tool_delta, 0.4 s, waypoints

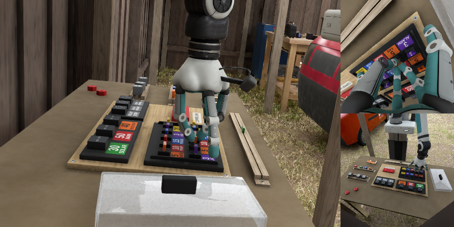R 69 238 740, 0 100 0, -100 0 3, 2, tips 0 -8 146, 89 -29 145, 5 7 147, -6 8 146, -95 -31 143. Base. Camera 1153, 2 26 96, 100 -8 0

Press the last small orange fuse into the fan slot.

R500500506498500500504t500519487i501500500m487483486r512486488l495498496 B500500500
